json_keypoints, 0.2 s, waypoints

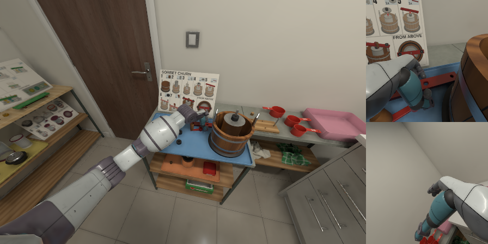R 458 -625 472, 94 29 -19, 34 -89 30, 119, tips 21 -14 152, 30 130 154, 6 130 155. L 832 -47 5, 1 -50 -87, -100 -1 -1, 21, tips 24 -29 133, 25 -87 135, 8 -54 93. Base. Head 10 43. Camera 221 14 588, 72 13 -68, 17 -99 0
{"right": {"points": [345.8, -660.4, 495.0, 434.5, -563.2, 451.3, 481.9, -686.9, 493.2], "thumb": [21.3, -13.6, 151.9], "index": [29.9, 129.6, 153.6], "middle": [5.7, 130.2, 154.5]}, "left": {"points": [830.3, 13.1, 109.2, 811.3, -47.0, 5.0, 852.7, -46.6, 5.4], "thumb": [24.1, -28.8, 133.2], "index": [25.0, -87.4, 135.3], "middle": [8.3, -54.1, 92.5]}, "base": [0.0, 0.0, 0.000], "head": [0.171, 0.748]}

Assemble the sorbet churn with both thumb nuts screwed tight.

{"right": {"points": [345.9, -660.4, 495.0, 434.6, -563.1, 451.3, 482.0, -686.9, 493.2], "thumb": [21.2, -13.5, 151.9]}, "left": {"points": [830.4, 13.1, 109.0, 814.8, -47.0, 4.8, 849.3, -46.6, 5.2], "thumb": [24.1, -33.5, 133.2], "index": [26.0, -82.8, 135.3], "middle": [8.4, -54.2, 93.4]}, "base": [0.0, 0.1, 0.000]}
